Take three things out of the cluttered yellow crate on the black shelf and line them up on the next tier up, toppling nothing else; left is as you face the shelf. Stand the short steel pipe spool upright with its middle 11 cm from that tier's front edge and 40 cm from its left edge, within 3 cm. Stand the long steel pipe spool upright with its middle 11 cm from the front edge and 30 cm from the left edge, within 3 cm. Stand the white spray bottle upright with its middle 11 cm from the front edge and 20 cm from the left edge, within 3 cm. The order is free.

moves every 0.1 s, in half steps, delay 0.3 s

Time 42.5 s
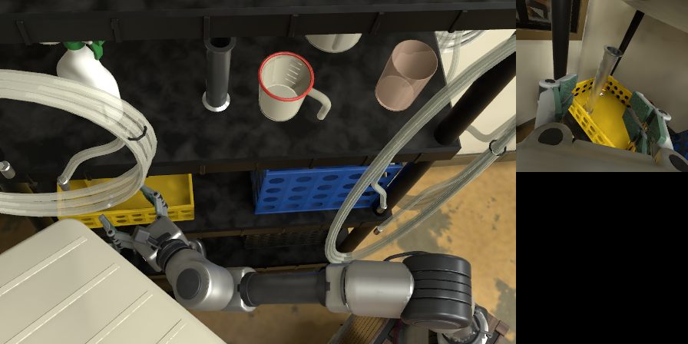C569 R461805345440538570575495566084

R484536514500504506500
hold
hold
hold
R501498502
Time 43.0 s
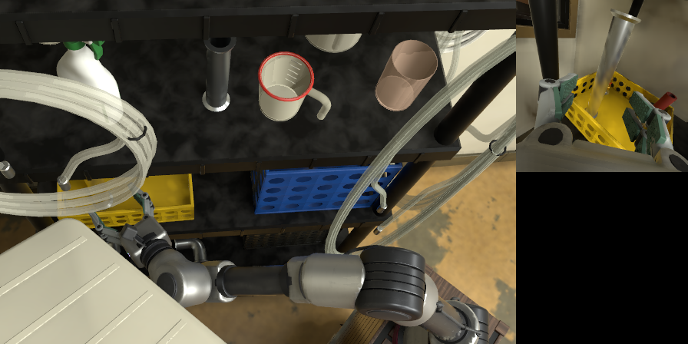C569 R455818350441534573578500562084

R491500516
R477504531
R466508545
R463510548
R461508549
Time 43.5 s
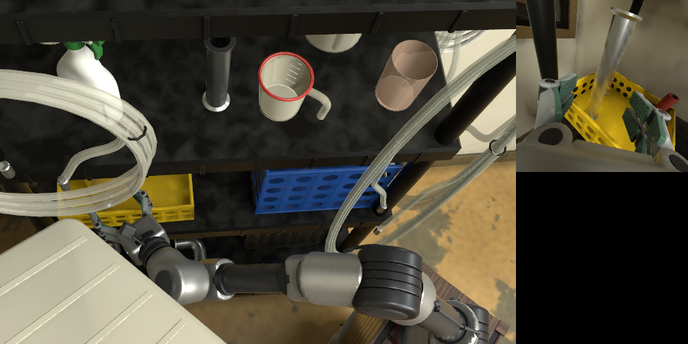C569 R453819353441534573578500562084

R465506546
R470504537
R478504530
R484500522
R487502519
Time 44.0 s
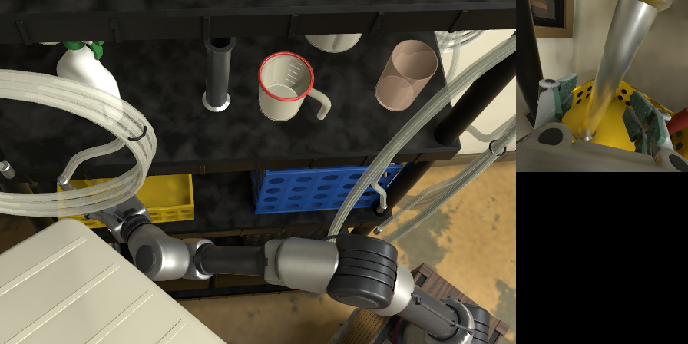C569 R443822365442535573578500562084

R493498511
hold
hold
R502496499500500500460
R502496499500500500460
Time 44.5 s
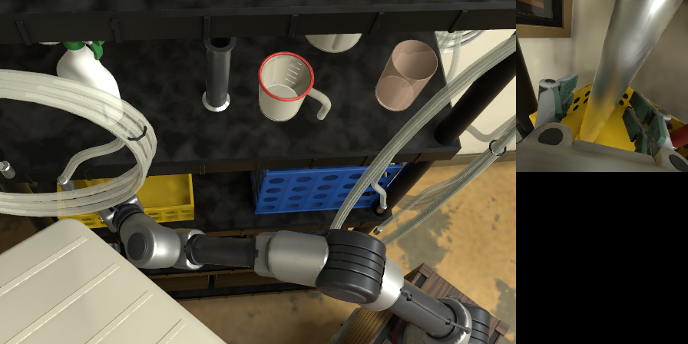C569 R440823369441535573578500562084

R502496499500500500460
hold
hold
R502496499500500500460
R502496499500500500460
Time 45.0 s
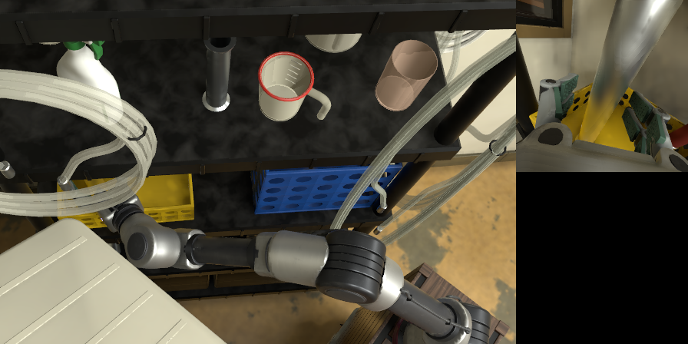C569 R440823369441535573578500562076

R502496499500500500490
R502496499500500500490
R502496499500500500490
R502494499
R502480499
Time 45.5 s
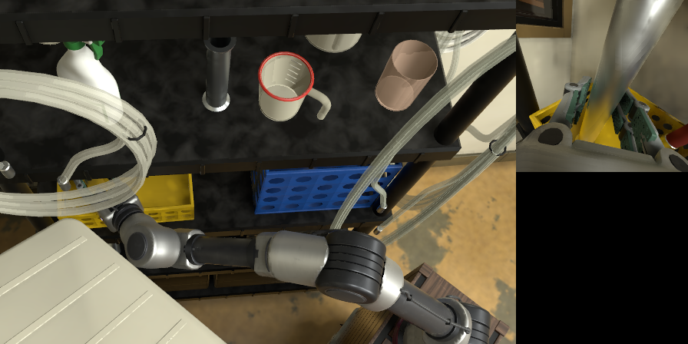C569 R440823369441535573578500562046

R504462499503500501500
R518444490508498499500
R534438482516496497500
R548438473525494494500
R555448469531494492500
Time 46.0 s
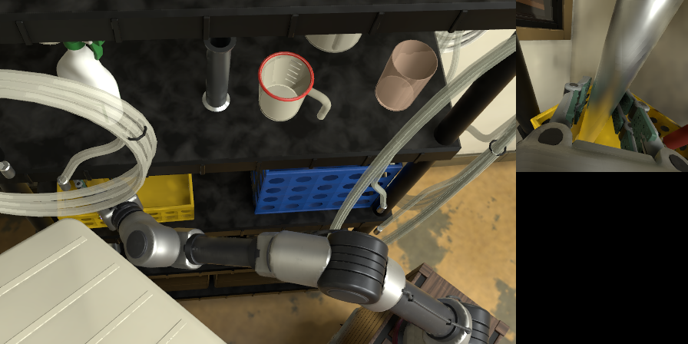C569 R440819369441534574578499563046

R557456462534492489500
R556458460534494489500
R553460461530494490500
R549462465527496491500
R546462468519498494500
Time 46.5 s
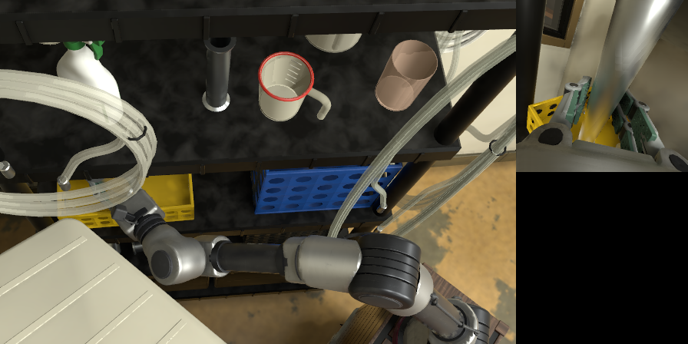C569 R454805360439518577573475564046

R544460468511500496500
R544458468499502503500
R545456470490504508500
R547454470481506513500
R548452467475506515500
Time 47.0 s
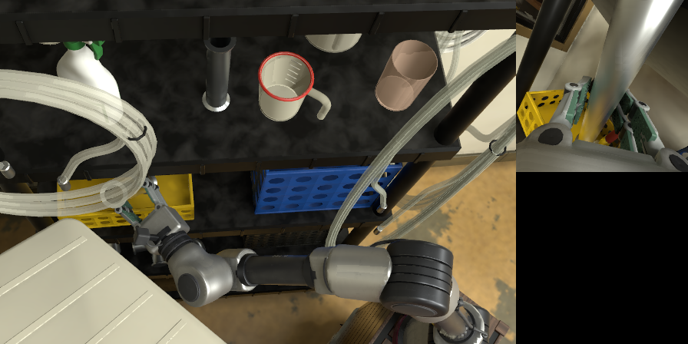C569 R465797352438511578570464561046

R551444462472508516500
R549436463471510514500
R543436465474508511500
R532442470482506508500
R520462483489504506500
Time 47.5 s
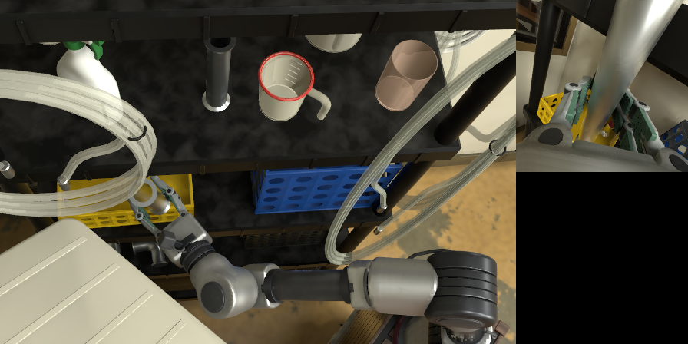C569 R477785344441520578577486562046

hold
R502496499500502500500
hold
hold
R512472492496502501500
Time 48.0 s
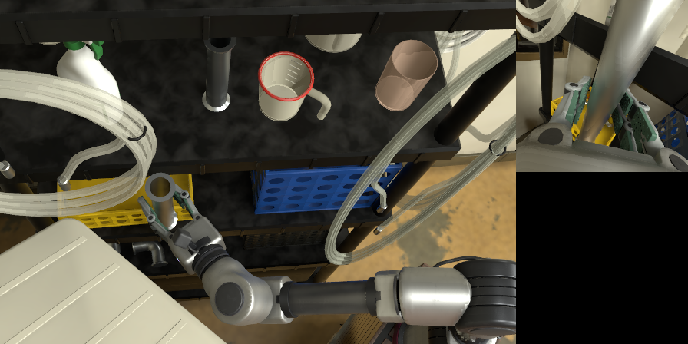C569 R481777340442525578579495561046

R522446484494504502500
R532416481490504501500
R534404487490506501500
R535394492490506501500
R533392497492506501500
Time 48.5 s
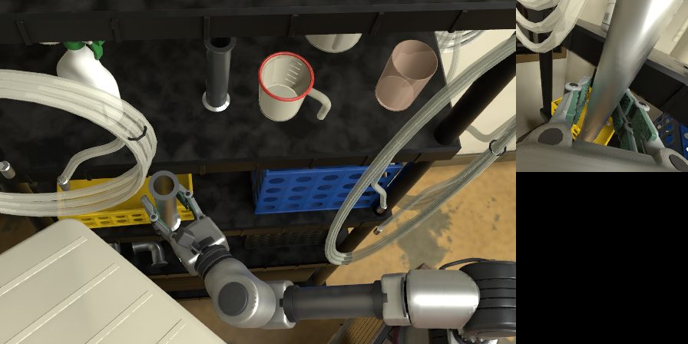C569 R484769338444528578581497559046

R528388503494506500500
R525388506496504499500
R522388509497504499500
R521388512496504501500
R517388513496504501500
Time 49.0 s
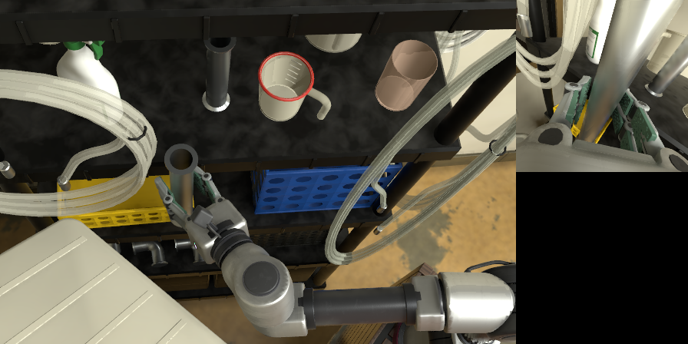C569 R492743338448535578583501555046

R512390517494502502500
R504394530494502502500
R492404545497502503500
R478428566503502501500
R467454585506502500500
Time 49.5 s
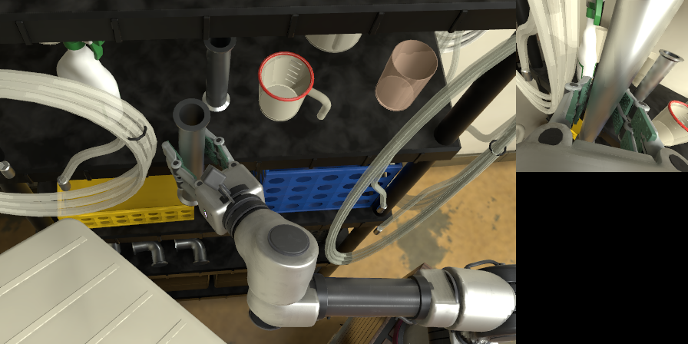C569 R495718342449539577584504554046

R459478598508504499500
R454492597508504499500
R453502594509502501500
R456510584509502503500
R469520565
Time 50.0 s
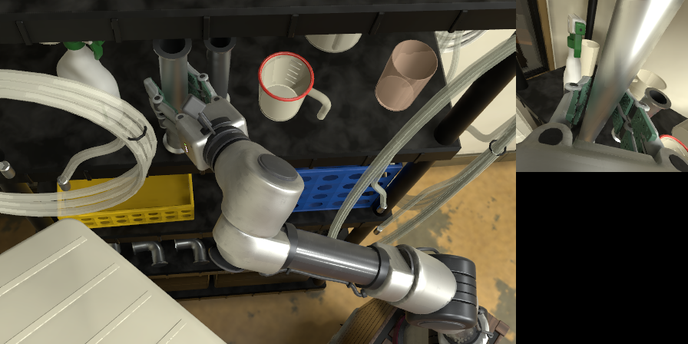C569 R486706364452539579585501552046

R478528543
R492526520
R499522504
R503516497
R504512494500500500500
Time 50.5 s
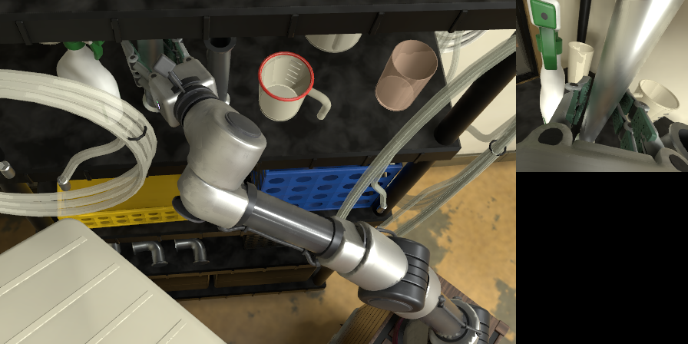C569 R478712379452535581586500551046

R503506497
hold
hold
hold
R504496499
